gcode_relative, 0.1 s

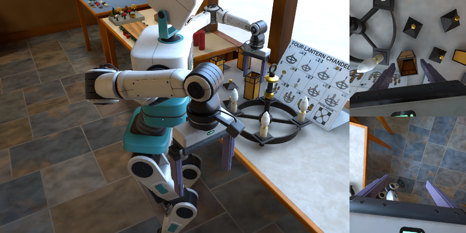R 234 -619 1145, 0 0 -100, -77 -64 0, 128. L 432 309 905, 0 1 -100, -80 60 0, 86. Base. Camera 264 -1138 1701, -14 80 -59, 99 13 -5

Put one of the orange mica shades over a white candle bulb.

T2 G91 G1 X0.0 Y0.0 Z-0.9 A0.0 B0.0 C0.0 S45.8
